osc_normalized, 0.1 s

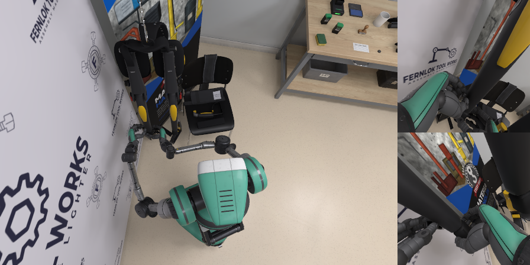R 565 219 954, 62 70 -36, 70 -70 -14, 36, tips 16 22 124, 21 73 125, 4 74 125, -13 74 122, -28 70 109. L 562 246 1031, 32 -80 -50, -94 -35 -4, 13, tips 14 -38 120, 20 -62 123, 4 -70 123, -12 -71 122, -27 -73 109. Base. Camera -19 242 2409, 30 -20 -93, -39 -92 7

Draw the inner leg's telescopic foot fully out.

[0.000, 0.000, 0.000, 0.000, 0.000, 0.000, 0.55, 0.000, 0.000, 0.000, 0.000, 0.000, 0.000, 0.000, 0.000, 0.000, 0.000, 0.000, 0.000, 0.000, 0.000, 0.000, -0.007, 0.003, 0.001, 0.000, 0.000, 0.000, 1.00, 0.000, 0.000, 0.000, -0.002, -0.007, 0.007, -0.004, -0.015, 0.010, 0.000, 0.007, 0.000, 0.000, 0.009, 0.000, 0.000, 0.000, 0.000]
